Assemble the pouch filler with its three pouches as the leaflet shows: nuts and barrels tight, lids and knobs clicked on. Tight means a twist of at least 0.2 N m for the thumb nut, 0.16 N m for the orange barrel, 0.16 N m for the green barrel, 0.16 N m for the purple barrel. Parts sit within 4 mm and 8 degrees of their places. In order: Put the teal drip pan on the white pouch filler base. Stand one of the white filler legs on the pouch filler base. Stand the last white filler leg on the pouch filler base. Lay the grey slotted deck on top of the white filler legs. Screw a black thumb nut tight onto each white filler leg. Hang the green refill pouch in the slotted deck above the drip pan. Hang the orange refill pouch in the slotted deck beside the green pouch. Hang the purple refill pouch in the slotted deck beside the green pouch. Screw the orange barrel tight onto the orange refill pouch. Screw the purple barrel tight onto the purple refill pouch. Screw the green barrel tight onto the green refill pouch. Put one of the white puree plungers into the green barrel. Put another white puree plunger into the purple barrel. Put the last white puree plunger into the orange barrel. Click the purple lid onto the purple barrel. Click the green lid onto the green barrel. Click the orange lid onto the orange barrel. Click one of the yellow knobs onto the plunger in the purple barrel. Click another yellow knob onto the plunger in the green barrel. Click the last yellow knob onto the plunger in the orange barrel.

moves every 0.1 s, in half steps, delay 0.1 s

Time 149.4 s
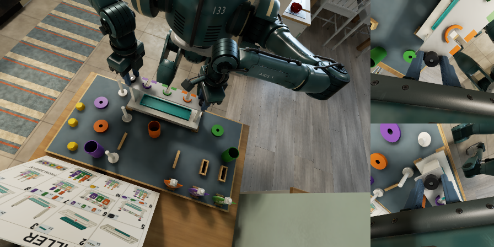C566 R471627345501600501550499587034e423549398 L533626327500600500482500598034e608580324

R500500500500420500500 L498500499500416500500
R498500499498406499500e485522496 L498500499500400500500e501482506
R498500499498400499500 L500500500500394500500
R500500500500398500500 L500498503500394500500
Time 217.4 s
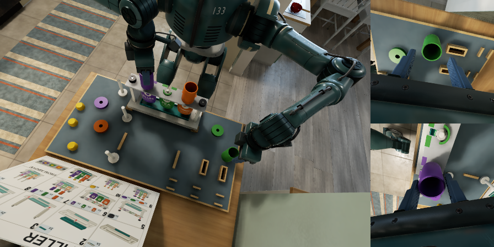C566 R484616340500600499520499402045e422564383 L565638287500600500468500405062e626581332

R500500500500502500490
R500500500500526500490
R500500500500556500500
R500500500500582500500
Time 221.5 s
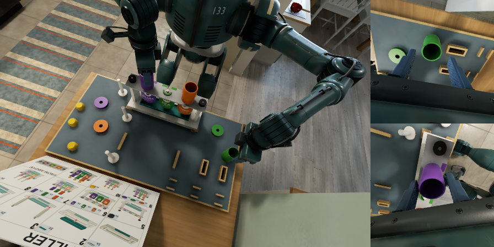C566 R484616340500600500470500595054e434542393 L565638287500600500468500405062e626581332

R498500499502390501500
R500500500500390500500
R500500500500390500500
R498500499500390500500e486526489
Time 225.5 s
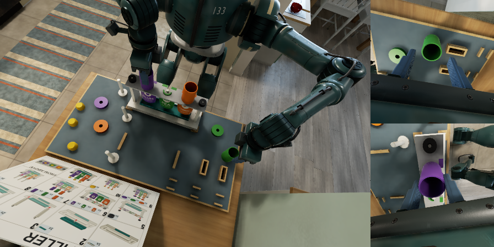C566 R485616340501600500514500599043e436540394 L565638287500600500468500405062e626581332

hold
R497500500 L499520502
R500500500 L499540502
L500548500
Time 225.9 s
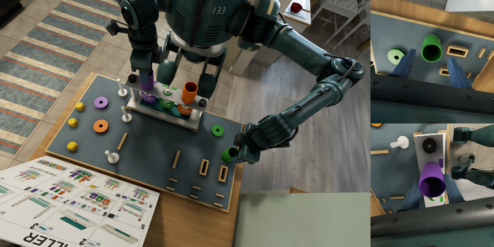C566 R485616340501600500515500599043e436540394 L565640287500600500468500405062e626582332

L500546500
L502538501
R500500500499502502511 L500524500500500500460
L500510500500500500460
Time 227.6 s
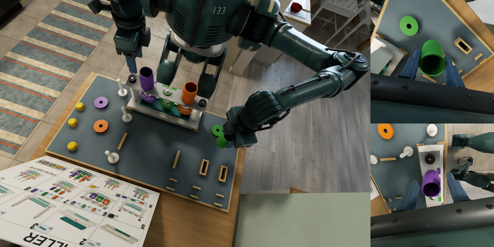C566 R477606343500600500515500599054e430540402 L554630296500600500514500401044e621576330

R421562530500498500500e431560537 L436400549502422501500e451438505
R436580527e439568526 L436402549502422501500e445436508
R454586520502498501500e452564513 L435404551502422501500e442436516
R469580511 L432410551500420500500e438436521
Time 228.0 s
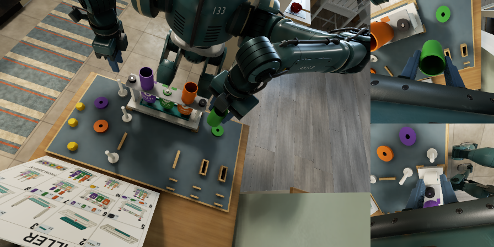C566 R459620351500600500513500599030e414555409 L538605308500600500572500431044e611562331

R485560506e481534498 L430426554500414500500e435438525
R496538502e485532493 L425448561502408501500e435442528
R500518500 L420472564502402501500e433448531
R500504500 L417494565500400500500e430454534
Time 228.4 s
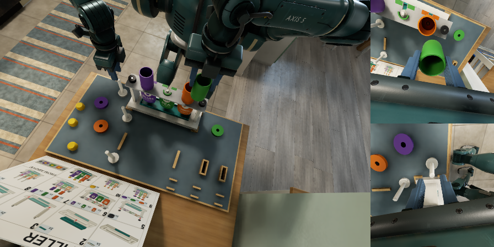C566 R456632352500600501512499599030e409564409 L522591321500600501600500491044e596548337

L423518559499408502500e435466531
L432540551499420502500e446480524
L452564536500442503500e459494511
L470576522502462501500e473504499
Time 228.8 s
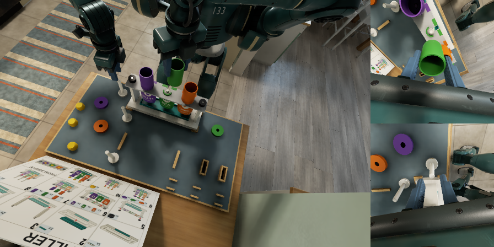C566 R456632352500600501512499599030e409564408 L507595332501600500587499549044e581540343

L486566512502480501500
L494544505500492500500
L499522502
hold
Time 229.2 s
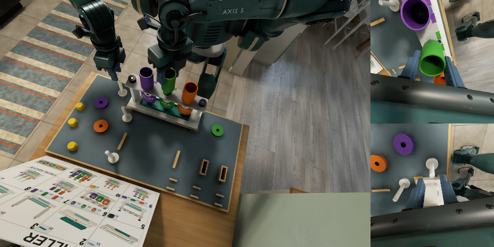C566 R456632352500600501512499599030e409564408 L502609336500600501576499565044e576542343

hold
hold
L500508500
L501516498
L501518498
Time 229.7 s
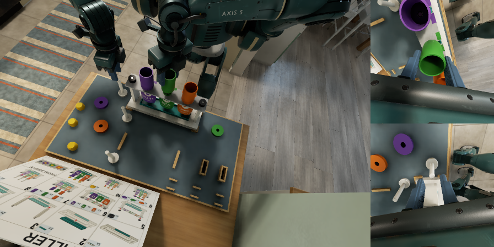C566 R456632352500600501512499599030e409564408 L502610336500600501576499565044e576542342

L500516500
L500514500
L500512500
L500508500
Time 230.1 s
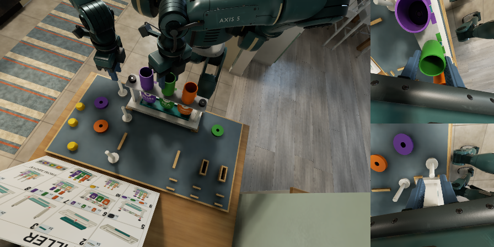C566 R456632352500600501512499599030e409564408 L503613336500600501576499565044e576543341

L500506500
hold
hold
L500504500502530501500
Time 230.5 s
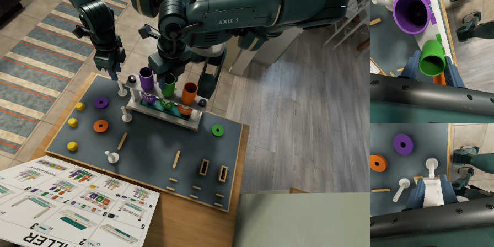C566 R456632352500600501512500599030e409564409 L502615336500600500576499565044e576544341

L500504500502564501500e506518482
L500504500502588501500
L500504500502604501500e506532472
L500504500502610501500
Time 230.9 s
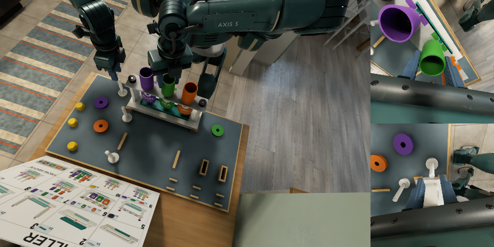C566 R456632352500600500512500599030e409564408 L502615336500600500596500529044e577547338

L500504500502610501500
L500504500500610500500e503532477
L500504500501612498500
L501504498501612498500e500532480
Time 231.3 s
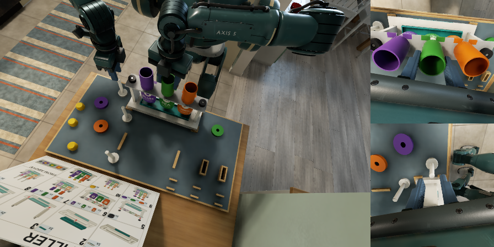C566 R456632352500600501512499599030e409564409 L502615336500600500591500458044e578554332

L501504498501612498500
L503504500501612498500e499528484
L503504500501610498500
L503504500498610499500
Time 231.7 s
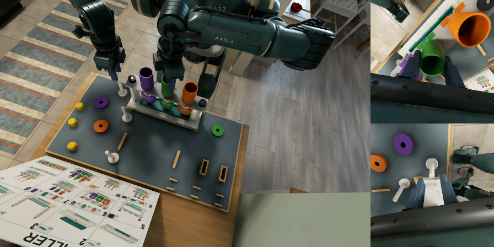C566 R456632352500600501512499599030e409564409 L502615336500600501528501404044e578561328

L501504498498612499500e494526488
L501504498500612497500
L501504498498610499500
L501504498498610499500e496522492
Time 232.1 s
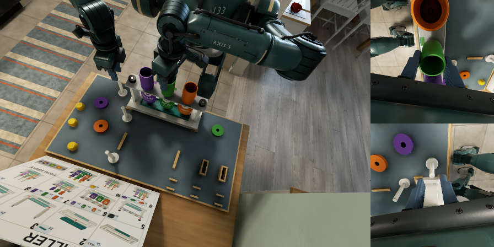C566 R456632352500600500512500599030e409564409 L502615336500600501438501421044e577567325

L502504497498612499500
L502502497498612499500
L502502497498612499500e495520494
L501502498498610499500
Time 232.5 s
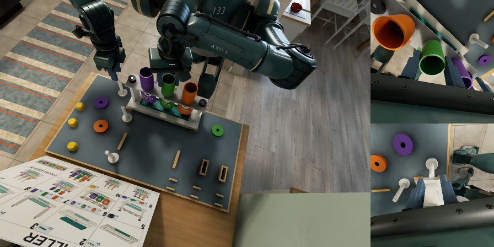C566 R456632352500600501512499599030e409564409 L502615336500600501400500494044e576572323

L501502498498610499500
L502502497500610500500e498514496
L501502498499606502500e506490502
L501502498497586500500
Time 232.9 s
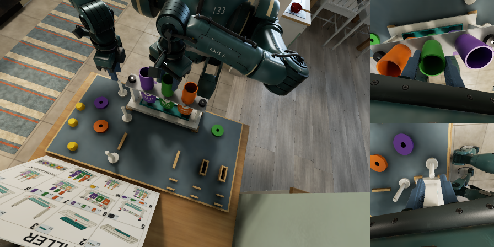C566 R456632352500600501512499599030e409564409 L502615336500600501429500571044e575576322

L501502498499560502500
L501502496500532500500
hold
L501502498
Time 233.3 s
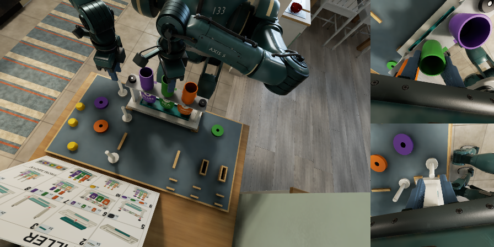C566 R456632352500600501512499599030e409564409 L502615336500600501470499595044e575576322

hold
L500500500500500500500
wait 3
L501500498500500500510
hold
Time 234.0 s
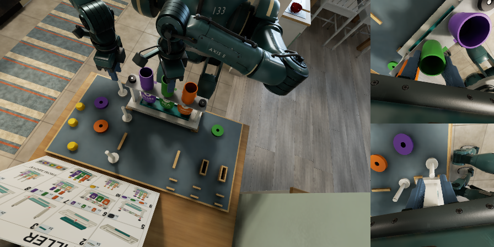C566 R456632352500600501512499599030e409564408 L502615336500600501471499596044e575576322

L500500500
hold
L500500500500498500500
L500500500499474502500
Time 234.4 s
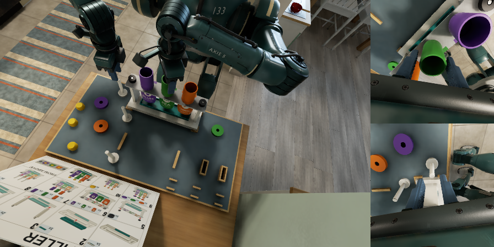C566 R456632352500600501512499599030e409564408 L502615336500600501471499596054e575576322

L500500500499444502500
L500500500500420500500e506480505
L500500500500404500500
L500498500500398500500
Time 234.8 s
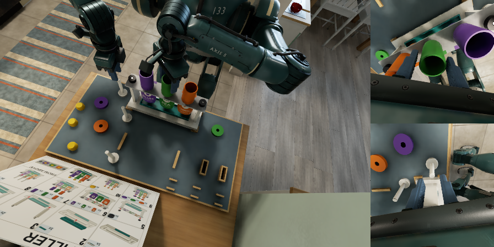C566 R456632352500600501512499599030e409564409 L502615336500600500437500578054e576574323

L502498501500398500500
L500498500500398500500e504476508
L500498500500396500500
L500500500500396500500e505476509
